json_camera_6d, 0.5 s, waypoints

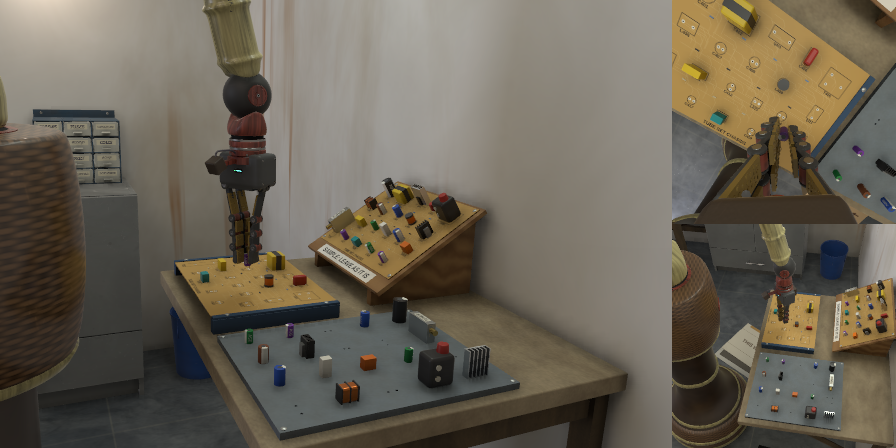R -158 50 1122, -3 97 22, 86 14 -49, 10. Camera 412, 4 -97 -23
{"arm": {"position": [-0.158, 0.050, 1.122], "rotation": [0.509, -0.179, 0.842, 0.861, 0.136, -0.491], "gripper": 0.010}}

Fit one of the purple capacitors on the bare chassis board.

{"arm": {"position": [-0.258, 0.054, 1.226], "rotation": [0.876, -0.081, 0.476, 0.482, 0.217, -0.849], "gripper": 0.000}}
